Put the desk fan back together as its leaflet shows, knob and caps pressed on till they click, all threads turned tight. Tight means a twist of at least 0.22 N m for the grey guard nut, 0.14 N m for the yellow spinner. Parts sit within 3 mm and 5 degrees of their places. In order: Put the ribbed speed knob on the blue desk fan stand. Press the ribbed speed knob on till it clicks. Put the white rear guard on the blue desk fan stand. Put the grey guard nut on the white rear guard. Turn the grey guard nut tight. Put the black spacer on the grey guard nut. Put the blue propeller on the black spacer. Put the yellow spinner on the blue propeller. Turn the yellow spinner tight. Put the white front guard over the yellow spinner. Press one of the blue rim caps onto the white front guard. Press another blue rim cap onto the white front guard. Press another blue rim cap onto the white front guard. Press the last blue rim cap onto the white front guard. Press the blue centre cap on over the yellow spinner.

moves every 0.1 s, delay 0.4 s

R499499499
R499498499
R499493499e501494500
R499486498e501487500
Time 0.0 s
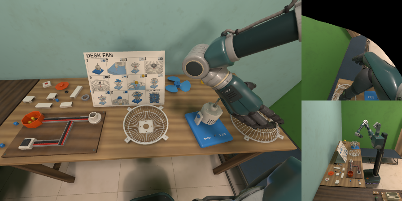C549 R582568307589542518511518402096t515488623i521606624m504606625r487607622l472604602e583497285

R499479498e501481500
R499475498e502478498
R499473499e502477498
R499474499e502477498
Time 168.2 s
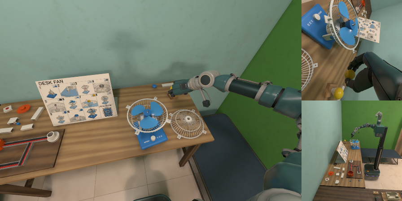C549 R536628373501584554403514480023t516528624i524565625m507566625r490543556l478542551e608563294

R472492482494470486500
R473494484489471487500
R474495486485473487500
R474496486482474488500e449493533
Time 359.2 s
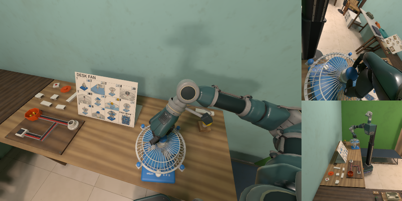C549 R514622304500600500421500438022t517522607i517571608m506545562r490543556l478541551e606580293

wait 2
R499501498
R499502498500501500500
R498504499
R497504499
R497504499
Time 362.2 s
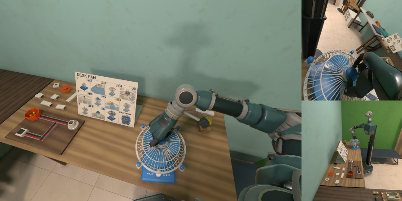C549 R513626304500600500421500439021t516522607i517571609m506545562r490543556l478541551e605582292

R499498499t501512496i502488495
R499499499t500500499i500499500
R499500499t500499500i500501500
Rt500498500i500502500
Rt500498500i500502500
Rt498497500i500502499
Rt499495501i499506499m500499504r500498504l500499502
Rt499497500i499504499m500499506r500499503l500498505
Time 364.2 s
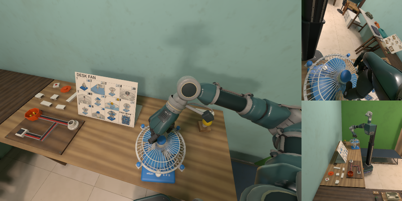C549 R513617304500600500421500439030t516516607i516578608m506544574r490540566l479540559e605579294

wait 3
R505495508501500500500t499494507i499505507e504492498
R512489518504500501500t499490514i499511516
R522484526513501503500t499486515i500514515
R528484527522501505500t499490510
R533485527528505505500t502494504
R534487526528511504500t500499501
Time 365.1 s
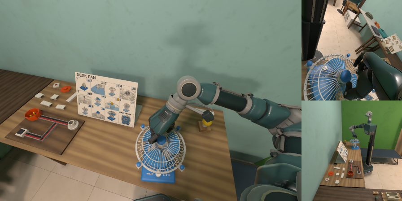C549 R515616306500600501421500439036t516513611i515582613m506544574r490540566l478539559e606577293

R534487526519520504500t501499500
R534488526508527506500t499499500
R533488526502532507500
R533488523500532507500
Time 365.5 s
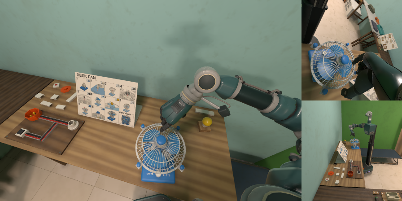C549 R526610319494595531418513445054t516500625i515594625m506544574r490540566l478539559e618568278

R532487518500529508500
R531488514500525508500
R526490510500518506500
R520492507501512504500
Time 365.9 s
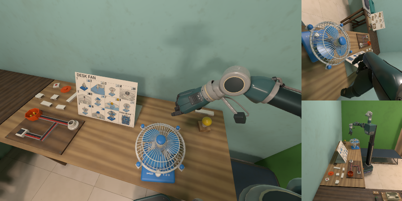C549 R542604331503591542401509487055t515499625i515594625m506544574r490540566l478539559e624557263

R510495503
R503498500
R499499499500500500500
hold
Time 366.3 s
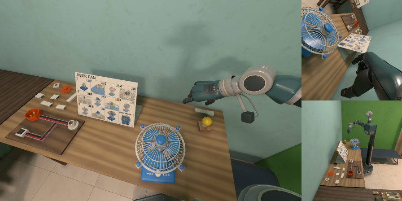C549 R553600337506591541401500514055t515499625i515594625m506544574r490540566l478539559e625550253

hold
hold
hold
hold
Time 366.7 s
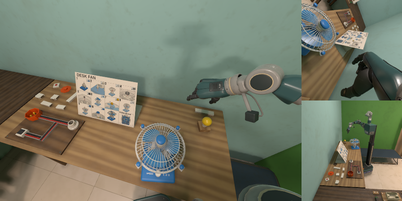C549 R554600337506591541401499516055t515499625i515594625m506544574r490540566l478539559e625549252

hold
hold
hold
hold
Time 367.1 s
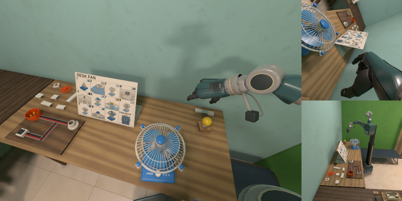C549 R554600337506591541401500516055t515499625i515594625m506544574r490540566l478539559e625549252

hold
hold
hold
hold
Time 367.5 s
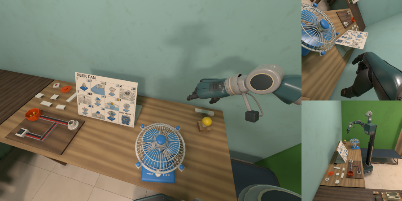C549 R554600337506591541401500516055t515499625i515594625m506544574r490540566l478539559e625549252

done
